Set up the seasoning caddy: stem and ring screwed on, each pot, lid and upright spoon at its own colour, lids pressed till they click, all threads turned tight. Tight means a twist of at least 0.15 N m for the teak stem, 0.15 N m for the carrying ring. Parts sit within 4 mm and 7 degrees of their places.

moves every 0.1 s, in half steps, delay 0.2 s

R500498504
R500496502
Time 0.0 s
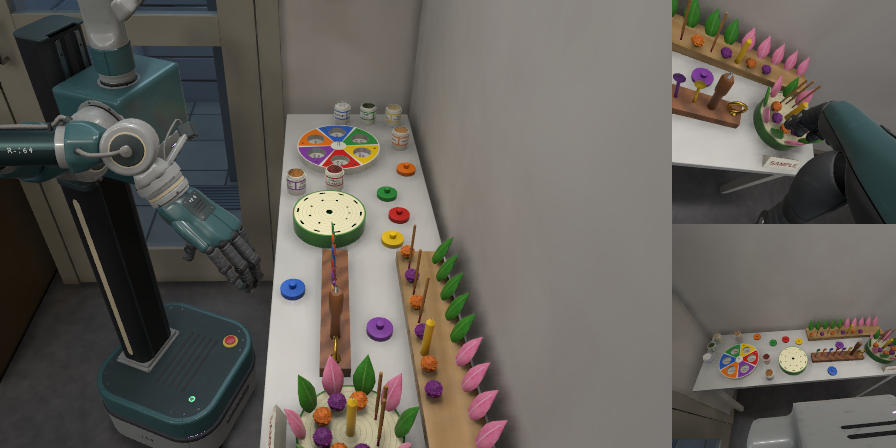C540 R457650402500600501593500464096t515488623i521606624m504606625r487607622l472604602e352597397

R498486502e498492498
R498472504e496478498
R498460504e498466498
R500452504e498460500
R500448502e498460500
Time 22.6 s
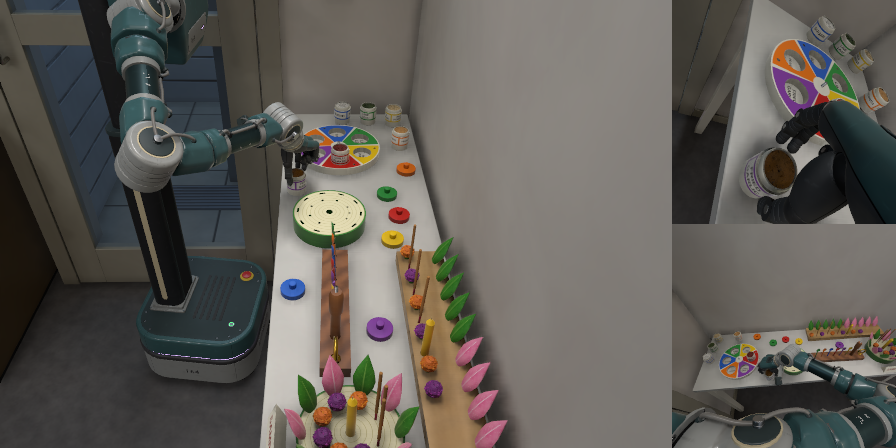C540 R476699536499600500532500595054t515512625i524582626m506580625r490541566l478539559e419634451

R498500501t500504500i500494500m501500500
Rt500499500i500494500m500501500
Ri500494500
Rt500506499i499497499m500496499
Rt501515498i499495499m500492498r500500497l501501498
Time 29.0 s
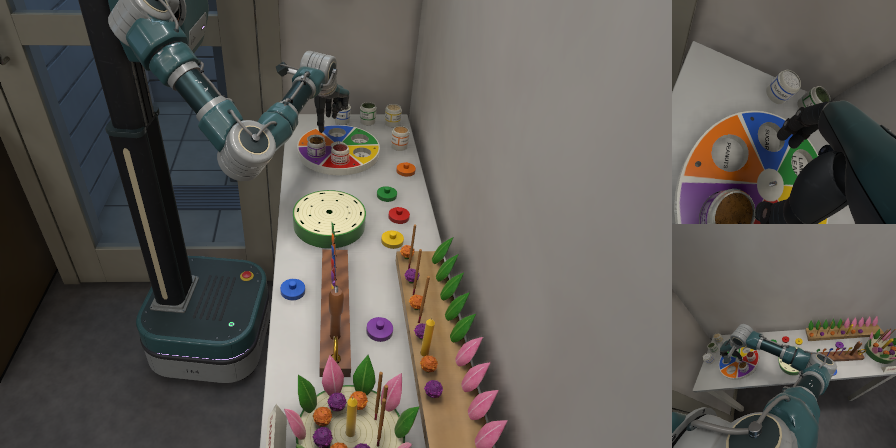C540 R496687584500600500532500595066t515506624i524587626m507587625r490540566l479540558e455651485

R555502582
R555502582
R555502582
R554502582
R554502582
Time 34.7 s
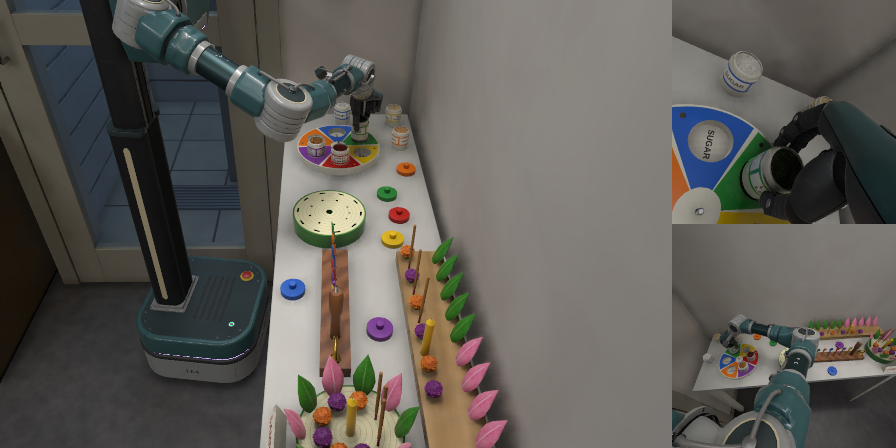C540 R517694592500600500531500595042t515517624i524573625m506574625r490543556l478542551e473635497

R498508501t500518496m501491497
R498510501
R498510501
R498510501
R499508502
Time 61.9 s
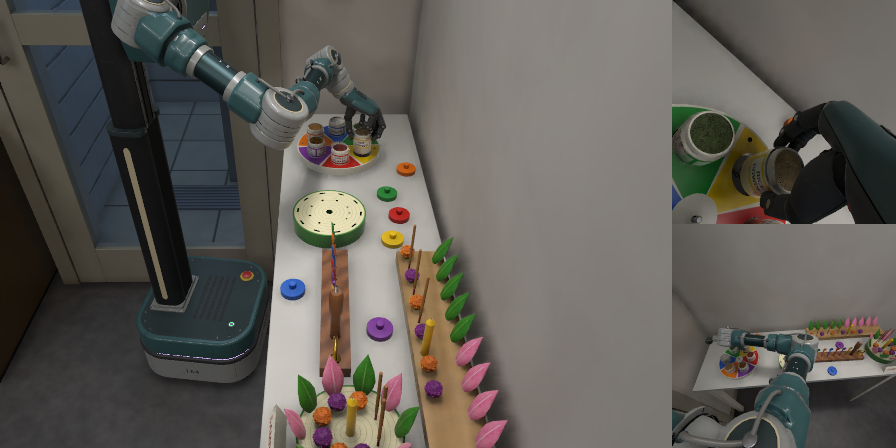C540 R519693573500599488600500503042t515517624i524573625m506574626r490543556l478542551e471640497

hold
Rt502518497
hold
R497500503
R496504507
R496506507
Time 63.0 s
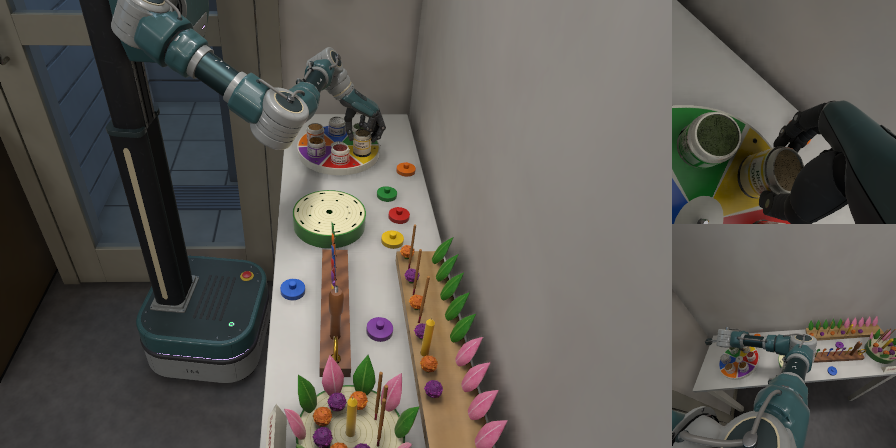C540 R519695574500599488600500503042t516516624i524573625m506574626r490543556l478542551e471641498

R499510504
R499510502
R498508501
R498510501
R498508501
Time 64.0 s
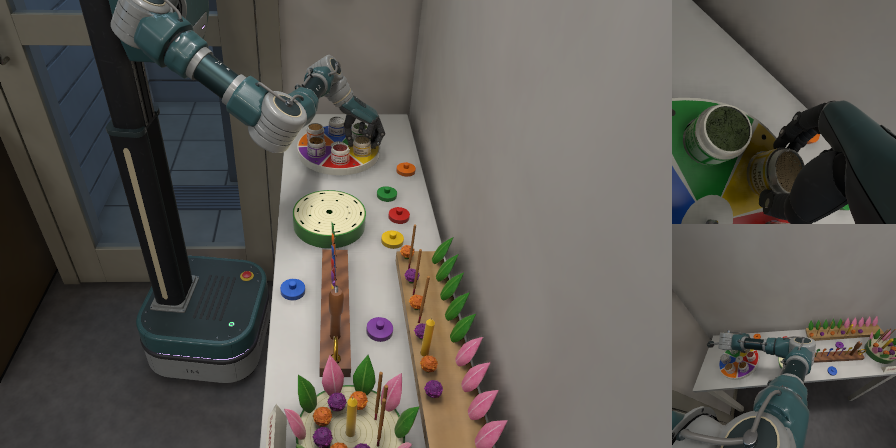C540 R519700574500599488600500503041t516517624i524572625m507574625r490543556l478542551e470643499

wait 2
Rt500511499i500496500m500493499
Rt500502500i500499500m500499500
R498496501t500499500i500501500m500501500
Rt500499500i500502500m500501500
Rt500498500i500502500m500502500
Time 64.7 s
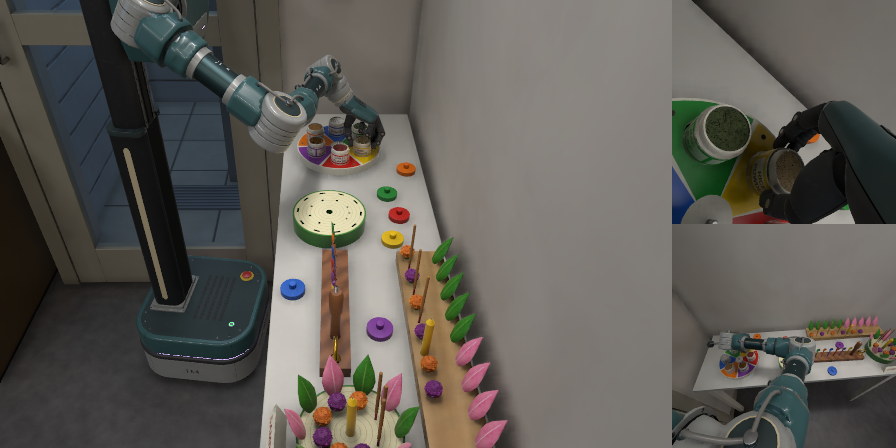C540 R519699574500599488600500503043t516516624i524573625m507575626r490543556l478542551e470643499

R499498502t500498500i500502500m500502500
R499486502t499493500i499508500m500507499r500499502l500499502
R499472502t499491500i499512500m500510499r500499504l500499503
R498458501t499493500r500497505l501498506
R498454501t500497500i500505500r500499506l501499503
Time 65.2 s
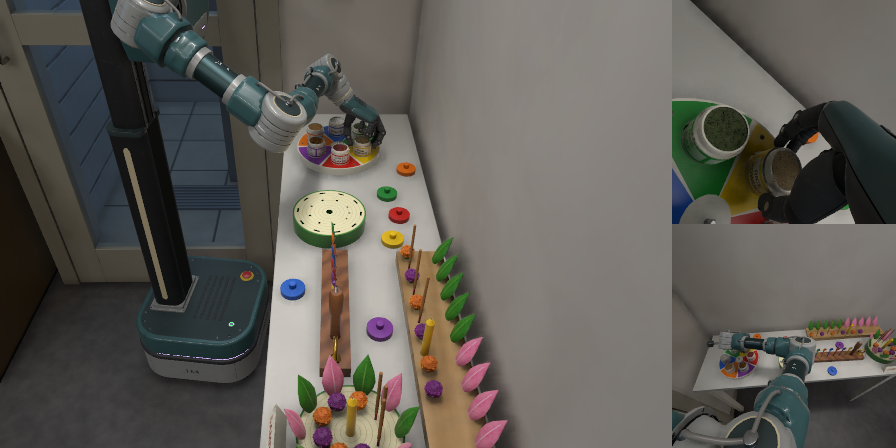C540 R519697574500599488600500503054t515511624i524580625m507581625r490542557l478541552e470642499

R499470502
R499490504r500500504l500500502
hold
hold
R503500482t500503500i500497500m500497500r500500501l501499502
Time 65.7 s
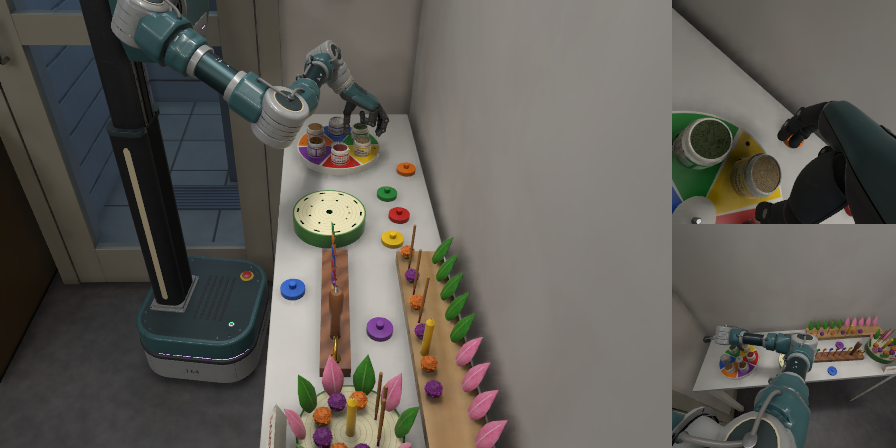C540 R519690574500599488600500503066t515506624i524587625m507587625r490540564l478540557e471640498

R509500461502500501500t500509500i500491500m500492500
R516500438504500501500t500512500i500488500m500488500e480486446
R520502423504500499500t500511500i500488500m500488500l500500501e473482436
R525502412504500499500t500510500i500493500m500489500e466480430
R527502406506500500500t500504500i500495500m500495500e460482430
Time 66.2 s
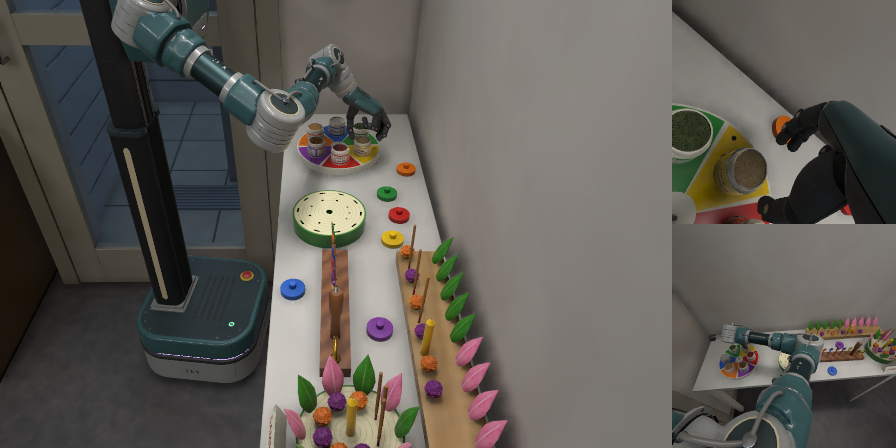C540 R522690564500599490600501503047t515515624i524577625m507578625r490540566l479539559e467637488

R528500404t500502500i500497500m500497500e459480434
R526502403504500499500t500499500i500499500m499500500e457480440
R528502404506500500500t500505499i500498499m499497499r500500499l500500499e458478444
R526502401t500502500i500499500m500499500r499500500l501500500
R526502401504500499500t500504499i500498500m500499500l501500500
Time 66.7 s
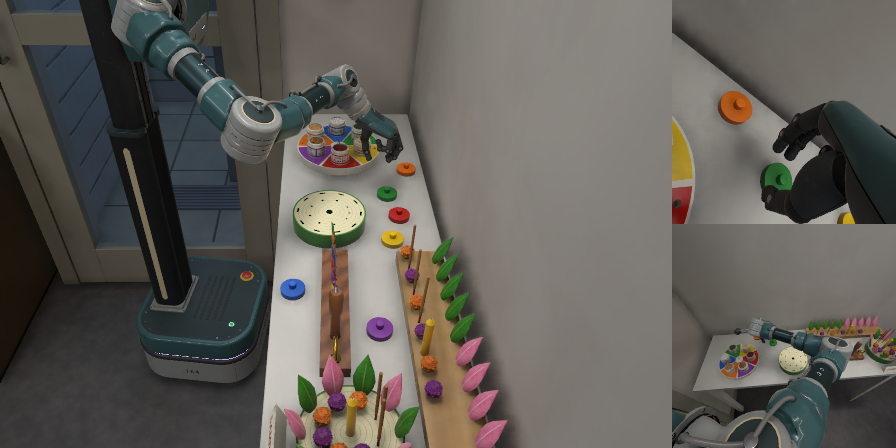C540 R530691539500600495600500503034t515521624i524570625m506570625r490540566l479539560e456632471

R525508405506500500500t500509498i500495499m500496499r500500498l500500498
R522518417t500502500i500499500m500499500r501500500l499500500
R519528435502500501500t500498501i500502501m500501501r500500501l500500501
R512532460i500503501
R504530480
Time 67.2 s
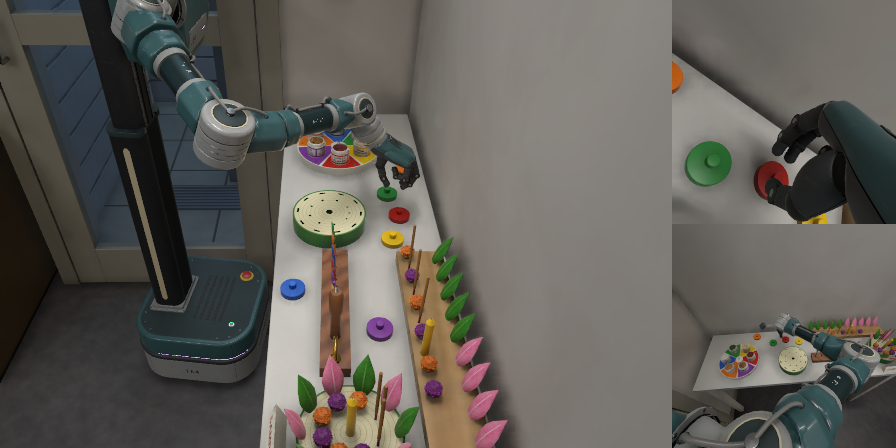C540 R537694514499600499600501503023t515528623i524567625m506567624r490540565l478539559e448629463

R499520496501500498500
hold
hold
hold
R503510505t500503500i500497500m500497500
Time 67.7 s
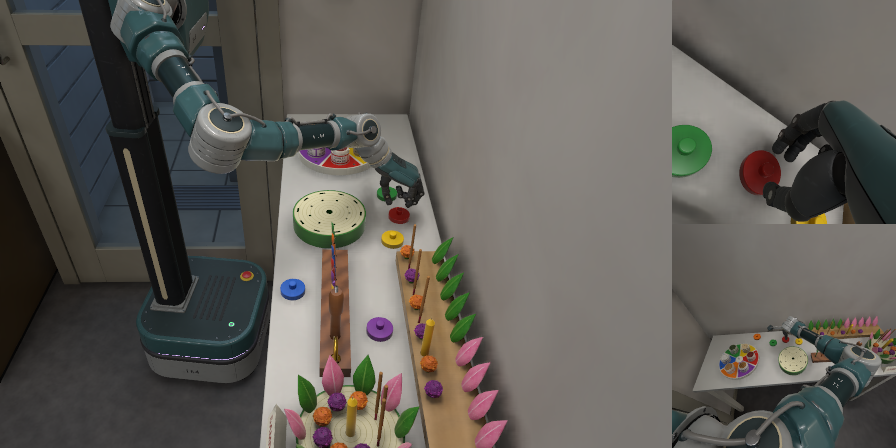C540 R539700510500600500600500503029t515525624i524569626m506569625r490540566l479539560e447631463

R507524506t500506500i500494500m500495500e511506512
R505530505m500495500
R501524502t500505500i500494500m500495500
R498514501t500504500i500494500m500495500
Rt500504500i500494500m500494500
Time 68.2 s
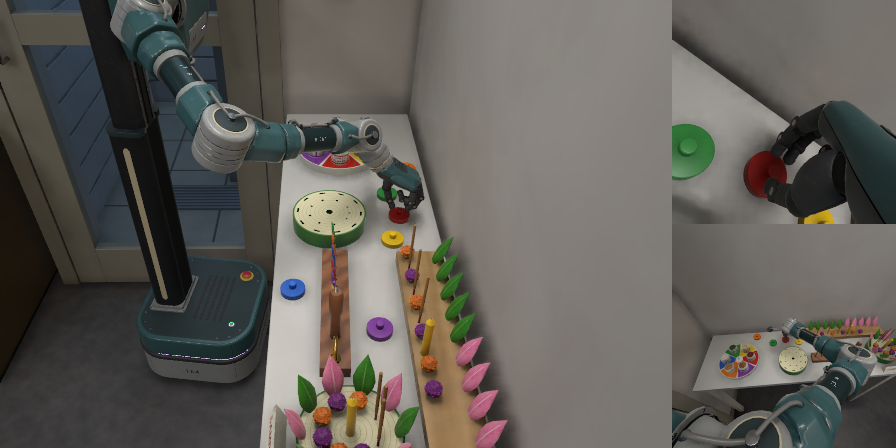C540 R540705511500600500600500503018t515530624i524564626m506564626r490540566l479539560e449632465

Rt500504500i500494500m500494500
Rt499505500i500494500m500494500
Rt499500499i500494499m500500499
Rt500505498i499498499m500497498
Rt501511496i499497498m500495497r500500498l500500498
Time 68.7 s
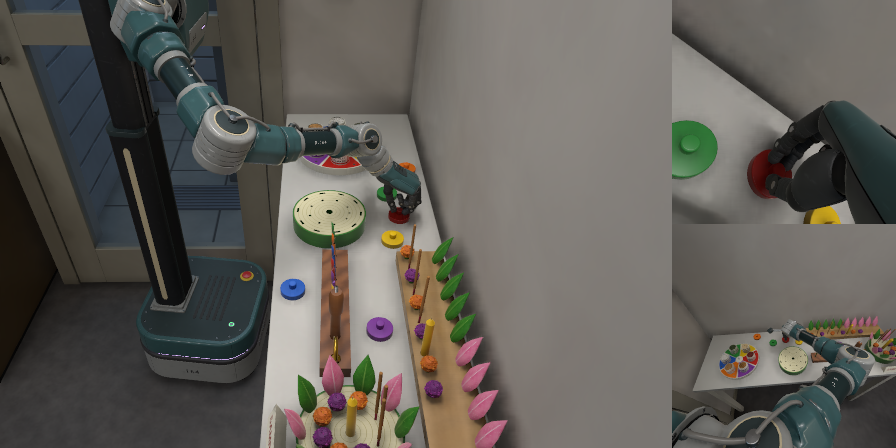C540 R540706511500600500600500503008t515533625i524556626m506558627r490540566l479539560e449633465

Rt502516495i499496498m500492497r500500497l501500497
R498492501t502512497m500494498
R499482502r500500497l501501497
R499470502t501510497m499493497r500500497
R499464504l500500498
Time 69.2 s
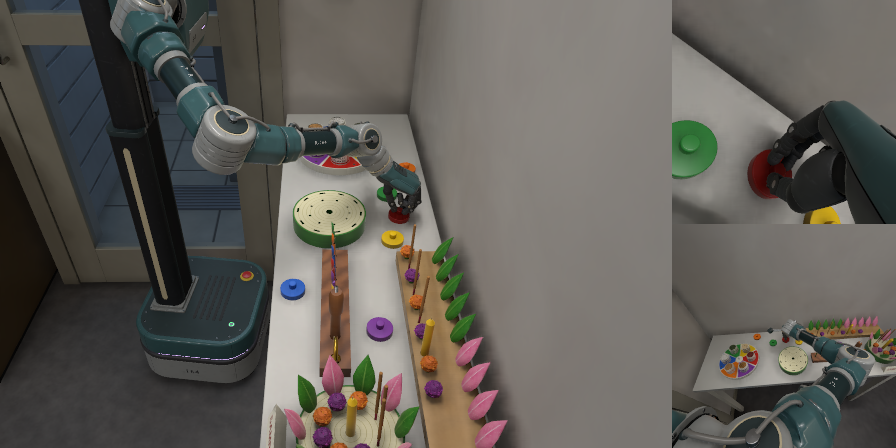C540 R540705510500600500600500503007t516535624i524555625m507558626r490540564l479539557e449632465

R497466503r500500497l500500498
R497474503
R499486502r500501497l500501498
hold
Rt500510497r500501498l500501498
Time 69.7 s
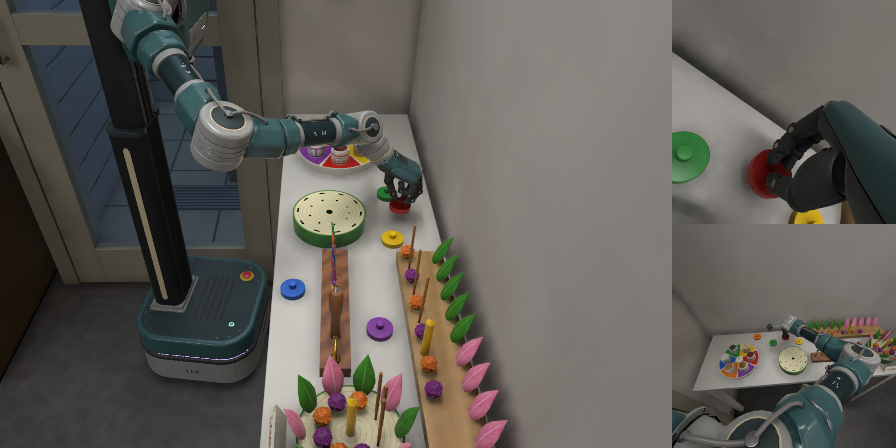C540 R540698511500600500600500503006t516535624i524555625m506558626r490540559l479540554e448629463

hold
R495496503
R491484510r500501499l500501499
R485472523
R473472544
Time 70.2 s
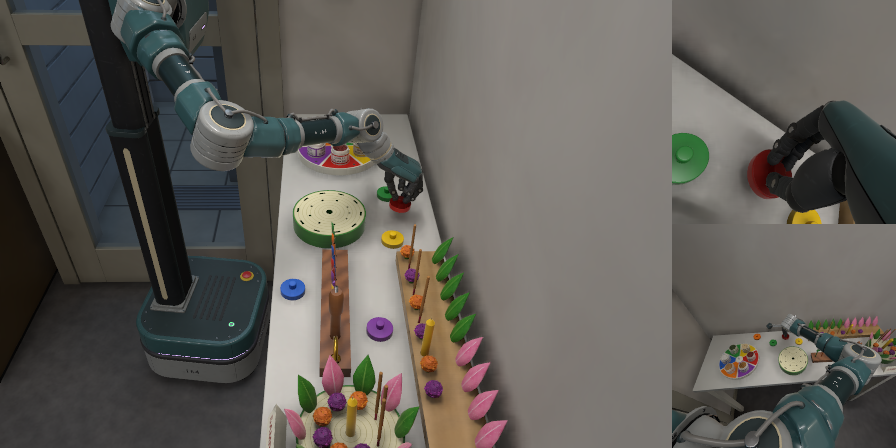C540 R539696511500600500600500503006t516535624i524555625m506558626r490541557l478541551e448629463

R459478563r499501499
R449482577e509502507
R445484582
R445484584t500512496i498495498m500492496r500501500
R445484584t500514496i498494498m500491496
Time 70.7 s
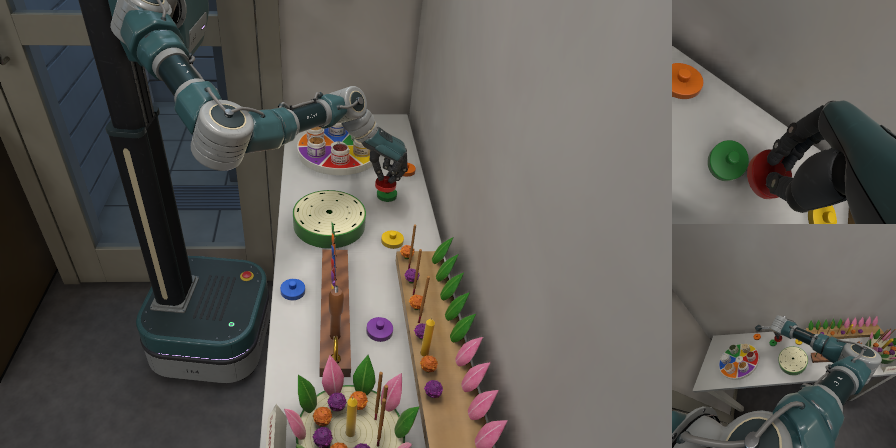C540 R530691525500600500600500503006t516535624i524555625m506558626r490542556l478542551e449629463

R444484586
R444486586t501514495
R445486584e531514536
R445486582
R451488576
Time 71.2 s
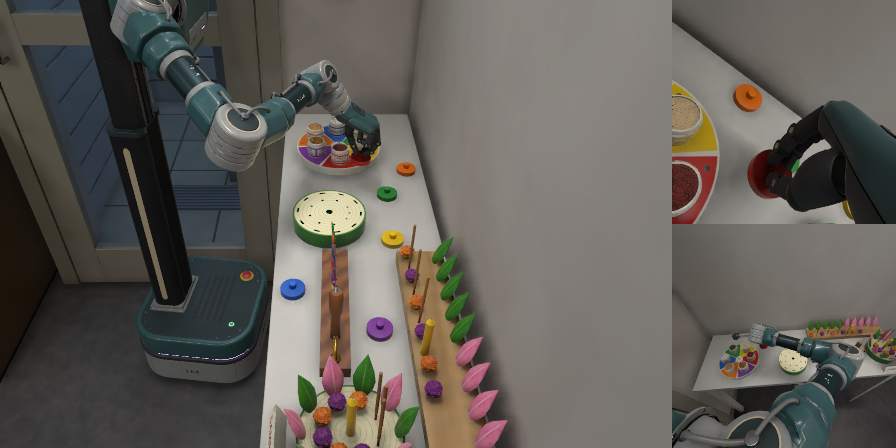C540 R513687549500600500600500503006t516535624i524555625m507558626r490543556l478542551e455634471

R457496565t500512496i499495498m499492496
R468508545t500510497m499493497
R482516528i499496498
R492514512
hold
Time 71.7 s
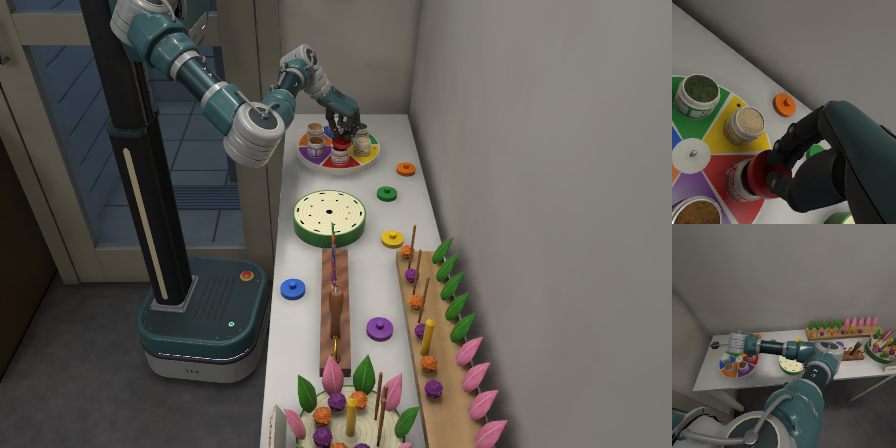C540 R504686563500600500600500503006t516535624i524555625m506558626r490543556l478542551e460639480

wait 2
R497500503
R499504504
R499506504
R499508502
R498508501
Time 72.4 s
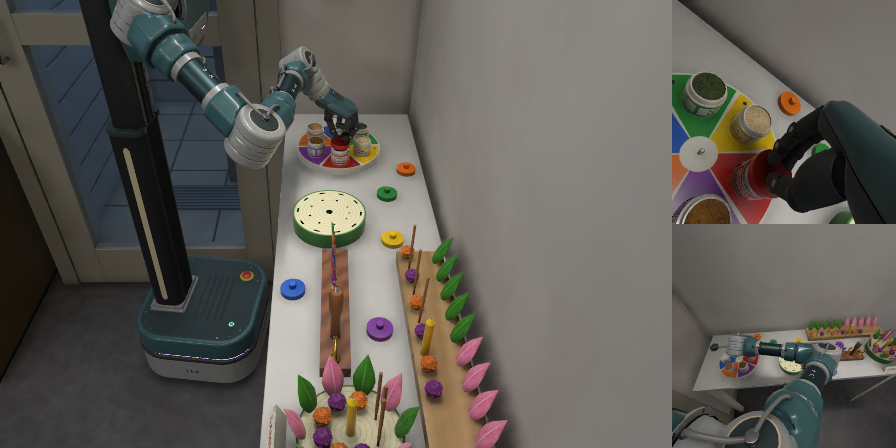C540 R504688564500600500600500503006t516535624i524555625m506558626r490543556l478542551e460641481

R498508501
R498508501
R499508502
R499508502
R499506504
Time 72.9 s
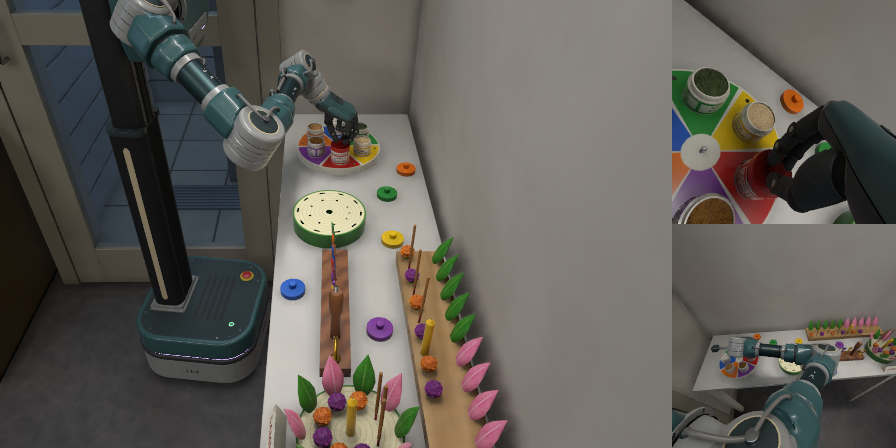C540 R504690564500600500600500503006t516535624i524555625m506558626r490543556l478542551e460642481

R497506503
hold
R499498502t499512497m500493497
Rt499512496i499495499
hold
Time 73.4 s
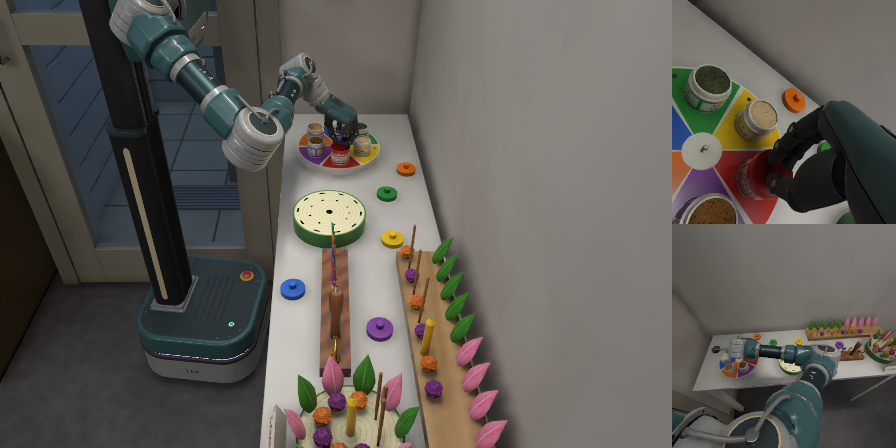C540 R504692564500600500600500503006t516535624i524555625m506558625r490543556l478542551e459642481

R498500501
hold
hold
R497510503
R498518501
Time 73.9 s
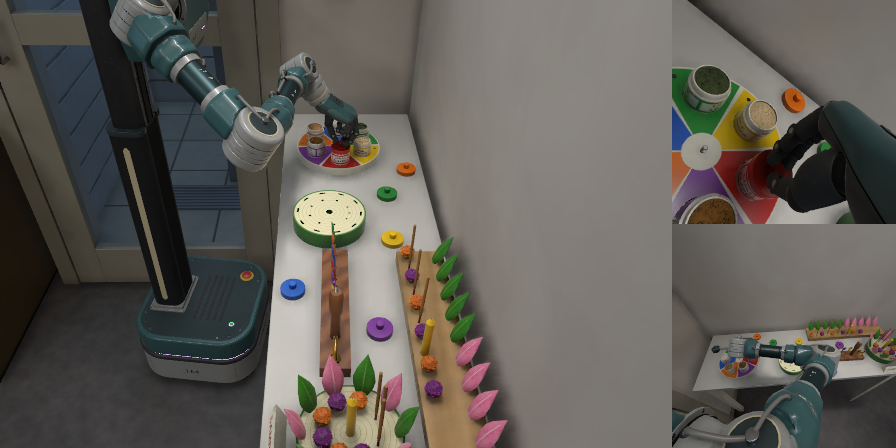C540 R504692564500600500600500503006t515535624i524554625m506558626r490543556l478542551e459642481

R498522501t501513496m500492497
R498526501t501515495i499496498
Rm500492497
Ri499495498m500493497
R498524501
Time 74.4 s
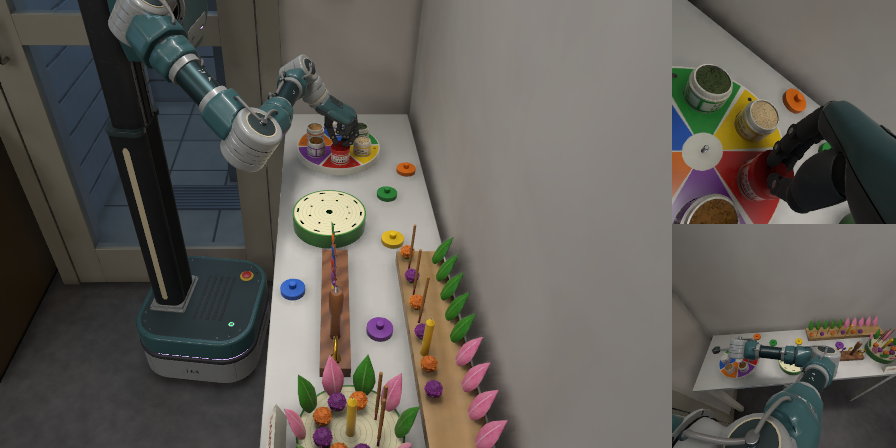C540 R504693564501600500600499503005t515534624i524553625m506557625r490543556l478542551e459643482

hold
R496520501t501511497i499497499m500494498
R498508501t500504499i499499499m500498499
R498496501t500499500i500501500m500501500
R498496501t500499500i500501500
R496496501t500498500i500502500m500502500
Rt500498500i500502500m500502500
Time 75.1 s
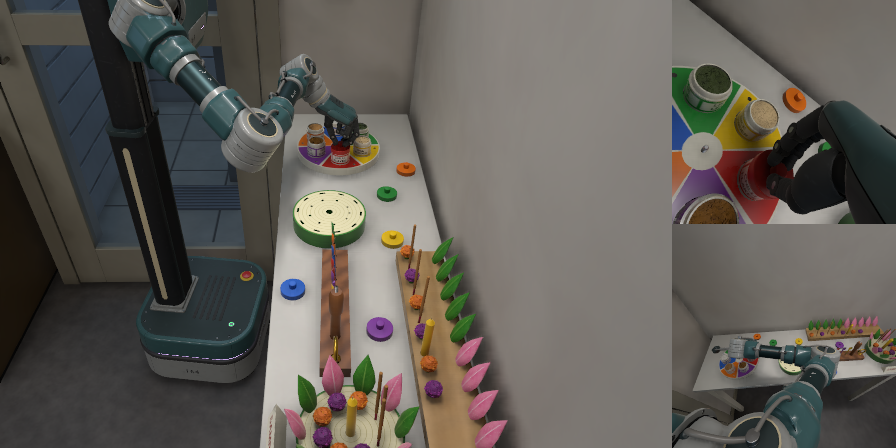C540 R504692564499600500600501503008t515533624i524554625m506559625r490543556l478542551e459643482

Rt500494500i500508500m500506500r500499501l500499501
Rt500492500i500514500m500509500r500500503l500500503
Rt500494500i500512500r500499504l500499504
R500498500r500497504l501498506
R505488489r500498505
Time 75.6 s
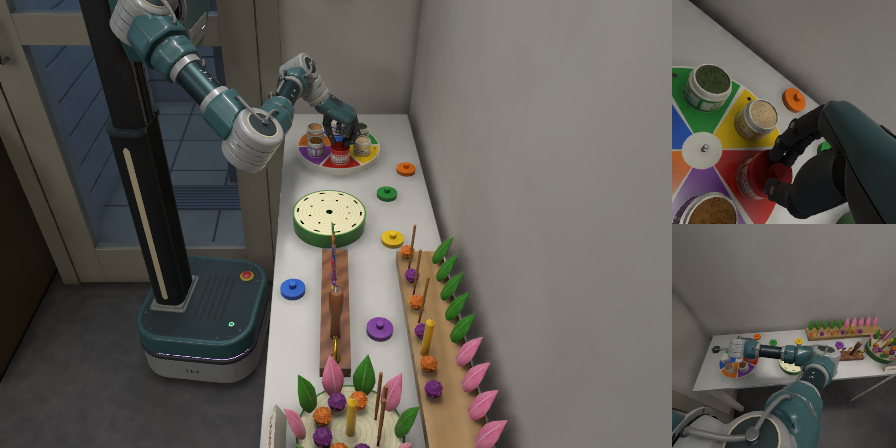C540 R503692564500600500600500503021t515527624i524562625m507565625r490542557l478542552e459643481

R510478472r500499505l501499502
R520486445l500500502
R528500423r500500502e467468443
R532506409r500500502e459464438
R533508406r500500501e456466444
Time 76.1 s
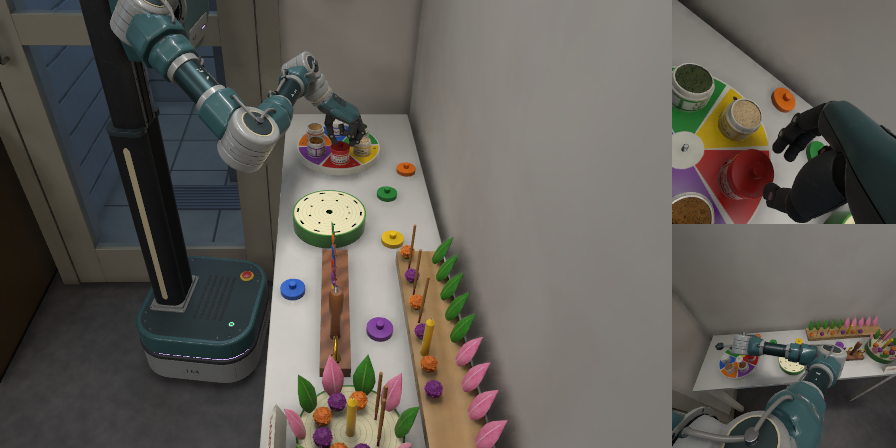C540 R506689557500600500600500503030t515524624i524569625m507569625r490540565l478540558e457640476

R536510402l501499501
R536510402
R536510402
R536508402
R536508402500500500500
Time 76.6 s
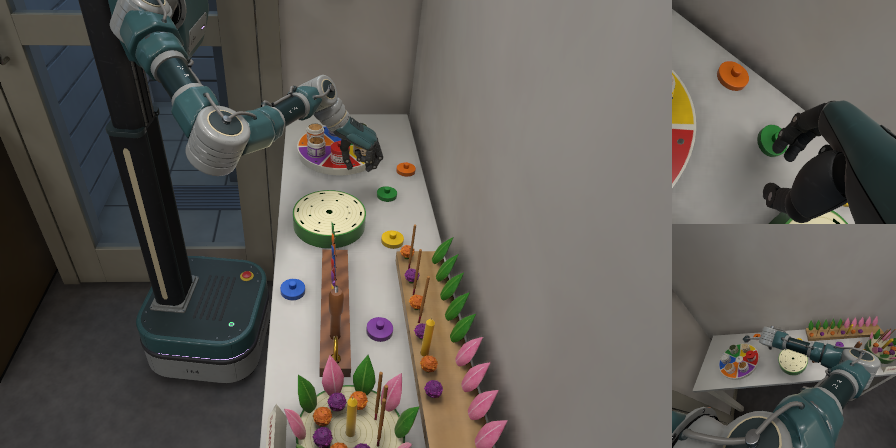C540 R517692529499600500600501503030t515524624i524569625m507569625r490540566l479539560e443630460

R534510402e474472476
R534510402
R533510406
R531510415
R526514431
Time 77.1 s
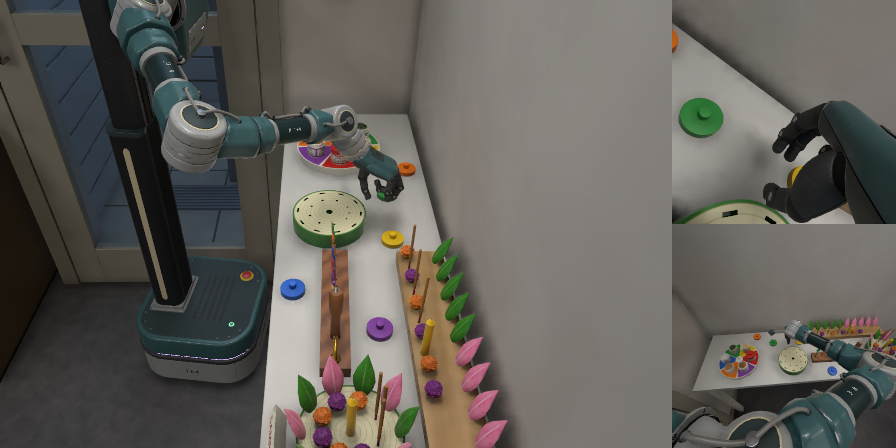C540 R528695502499600500600501503030t515524624i524569625m507569625r490540566l479539560e437624454

R518520453
R507524475
R500516492
hold
hold
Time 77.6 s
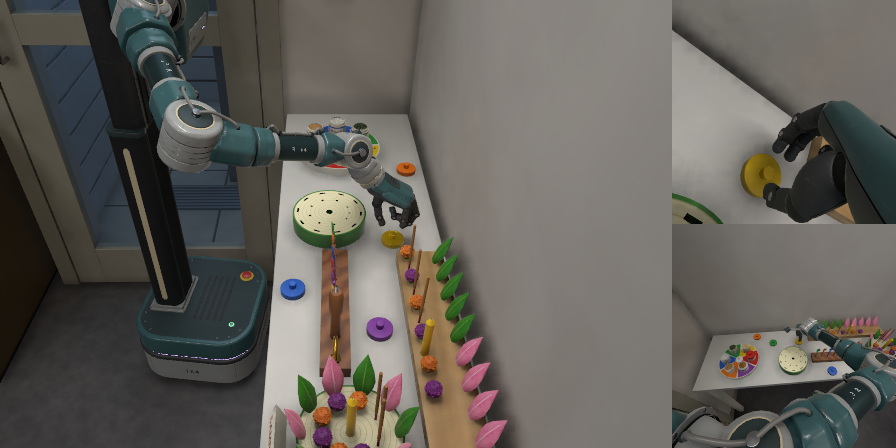C540 R533699489499600500600501503030t515524624i524569625m507569625r490540566l479539560e437625454

hold
R499500504i500501500
R503512503t500504500i500496500m500496500
R505524504i500496500
R503528503t500504500m500496500
R499524502t500504500i500496500m500496500
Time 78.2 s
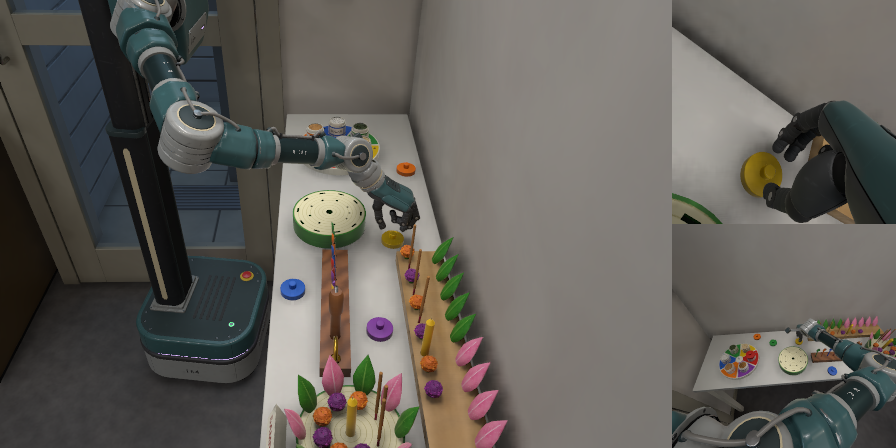C540 R534702488500600500600500503026t515526624i524568625m507567625r490540566l479539560e438626455

R498512501t500504500m500496500
Ri500496500m500496500
R497498503t500504500i500496500m500496500
Rt500504500i500496500m500496500
Rt500504500i500496500m500495500
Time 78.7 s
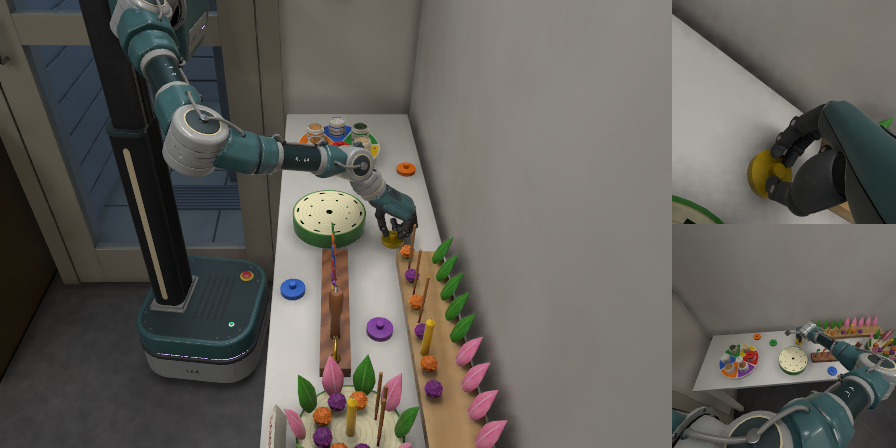C540 R534706488499600500600501503016t515531624i524563625m506562625r490540566l479539560e439628456

Rt500499500i500496500m499500500
Ri500496501m500501500
R499498502i500496501
R499488502i499494500
R499476502t500504499i499498499m500498499
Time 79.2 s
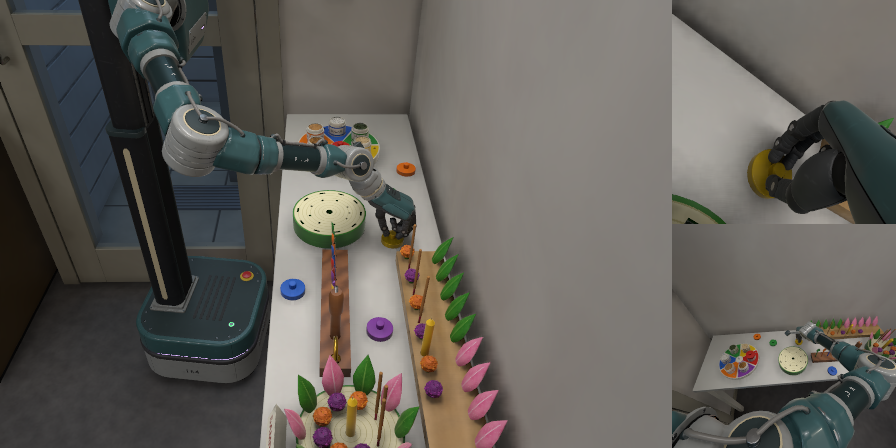C540 R534706488500600500600500503011t515532624i524557626m506560626r490540566l479539560e438628456

R498456501t500508498i499497498m500496498r500500498l500501498
R498444501t501508498r500500497l501500497e497472489
R498448501l501500497
R499464504t501508498i499496499m499496499r500500497l501500497
R499480504t501509497i499496498r500500497
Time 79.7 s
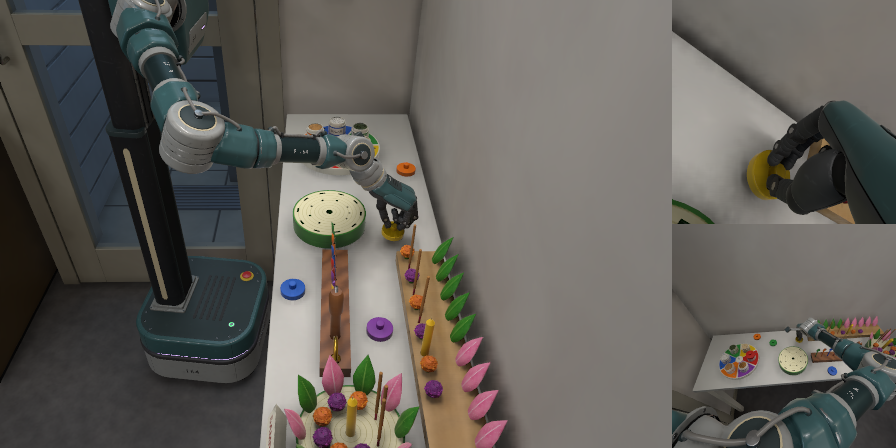C540 R534697488500600500600500503008t515533624i524554625m507559625r490540564l479539558e437623454

Rl500500498
R498498501t500509498m500495498r500500497l500500498
Ri499496499l500500498
R496498505
R495496524r500501498l500501498
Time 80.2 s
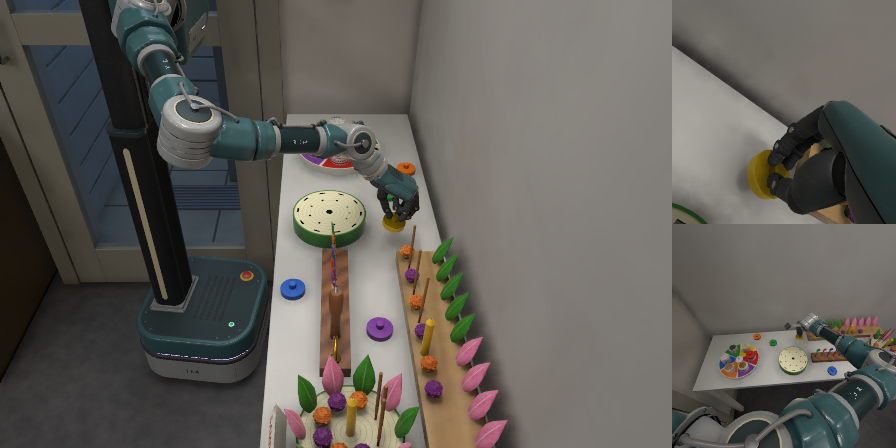C540 R534693488500600500600500503006t515535624i524554625m506559625r490540560l479539555e437622454

R492494543
R488492569
R485490589m500494497r500501499l500501499
R482490605
R481488609e535514524
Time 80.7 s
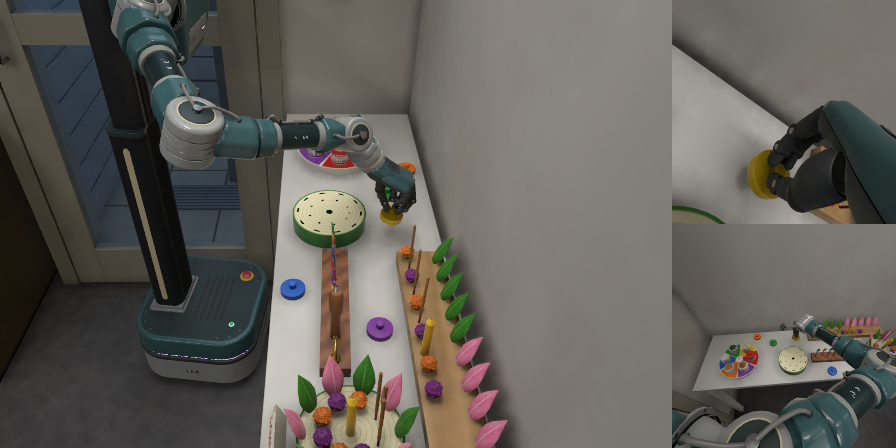C540 R533692496500600500600500503006t515535624i524554625m506559625r490541558l478540552e439623455

R481488611t500509497r499501499l500501499e541514531
R480486613t500510497e544518535
R480488613t500509497i499497499r500501499e548522543
R481488611r500501499e549522547
R480488613e551522554
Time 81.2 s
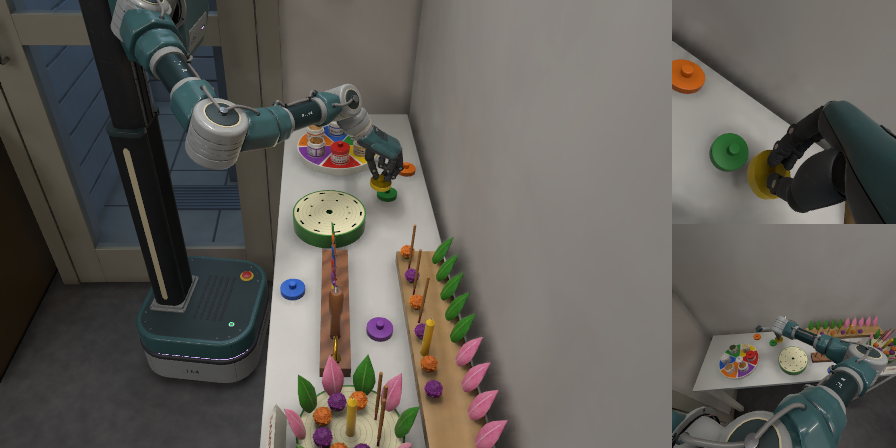C540 R528690525500600500600500503006t515535624i524553625m506558625r490542556l478542551e448628462

R480488613e551522560
R482488613e552520567
R481488609e551516571
R482492599
R484496585
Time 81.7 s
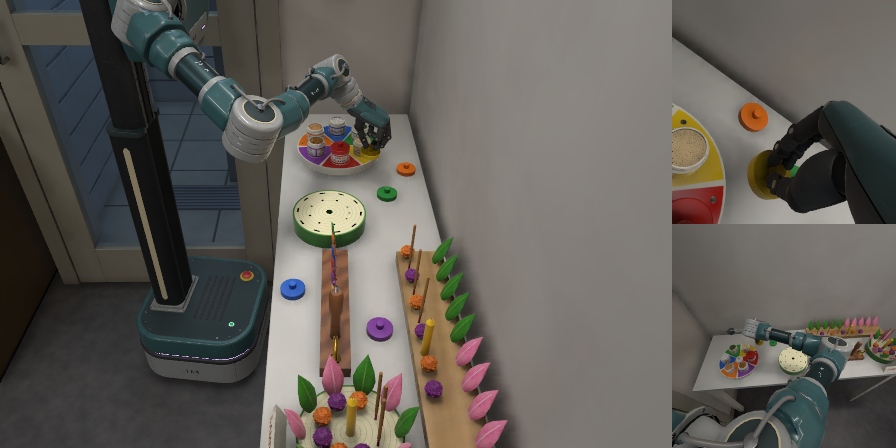C540 R522686557499600500600501503006t515535624i524554625m506558625r490543556l478542550e464634482

R489508561
R494518536
R496516515
hold
hold
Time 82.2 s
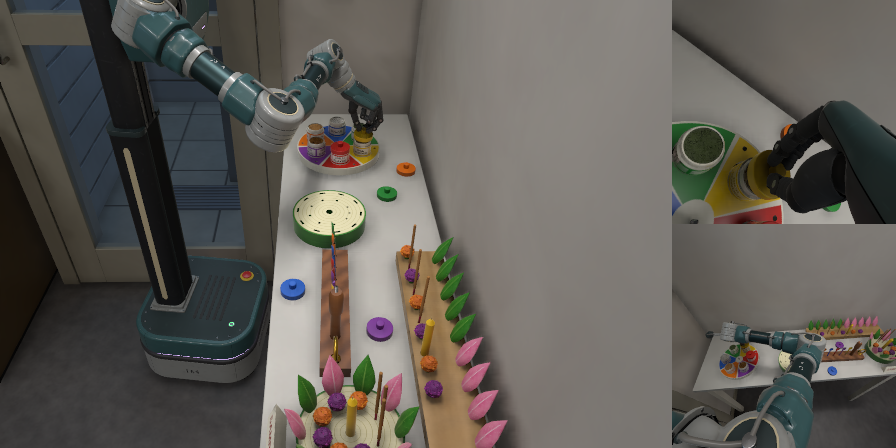C540 R519687573499600500600501503006t515535624i524554625m506558625r490543556l478542550e469638492

hold
R499500502
R499504502
R499506502
R498508501
R498510501
